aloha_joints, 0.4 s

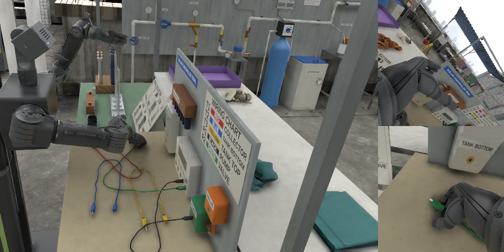R joints 73 -5 -104 81 -146 68 -49, 490 193 0, 4 46 -89, 95 -29 -11, 15, tips 14 20 91, 14 59 91, 5 36 62, -8 34 55, -18 33 50. L joints 17 76 43 126 95 -64 113, 396 306 531, 48 -88 0, -87 -47 16, 81, tips 13 10 103, 18 -89 104, 3 -89 105, -11 -90 102, -24 -88 86. Torso joints 674. Base. Camera 317 -1245 879, 26 85 -46, 96 -25 10
[0.290, 1.332, 0.758, 2.195, 1.665, -1.120, 1.965, 1.00, 0.013, 0.010, 0.103, 0.018, -0.089, 0.104, 0.003, -0.089, 0.105, -0.011, -0.090, 0.102, -0.024, -0.088, 0.086, 1.281, -0.095, -1.810, 1.412, -2.540, 1.188, -0.855, 0.19, 0.014, 0.020, 0.091, 0.014, 0.059, 0.091, 0.005, 0.036, 0.062, -0.008, 0.034, 0.055, -0.018, 0.033, 0.050, 0.674, 0.000, 0.000, 0.000]

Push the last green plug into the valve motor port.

[0.290, 1.334, 0.756, 2.193, 1.667, -1.118, 1.964, 1.00, 0.013, 0.010, 0.103, 0.018, -0.089, 0.104, 0.003, -0.089, 0.105, -0.011, -0.090, 0.102, -0.024, -0.088, 0.086, 1.274, -0.093, -1.807, 1.410, -2.546, 1.187, -0.856, 0.11, 0.015, 0.025, 0.091, 0.014, 0.055, 0.092, 0.006, 0.036, 0.061, -0.008, 0.034, 0.055, -0.017, 0.033, 0.049, 0.673, 0.000, 0.000, 0.000]
